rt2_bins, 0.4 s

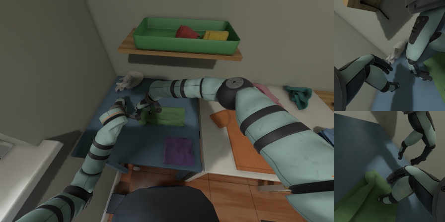R 553 100 761, 2 -3 -100, 10 99 -3, 45, tips 12 10 105, 18 68 105, 4 68 105. L 555 193 814, 36 8 -93, -90 -24 -37, 34, tips 12 -16 104, 18 -63 106, 3 -63 105. Base. Head -3 41. Camera 189 -3 1278, 59 -4 -81, -5 -100 1

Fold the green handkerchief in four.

0 129 128 125 130 128 128 113 128 128 128 128 128 128 128 128 128 128 128 128 128 128 128 145 128 128 128 128 128 128 128 128 128 128 128 128 128 128
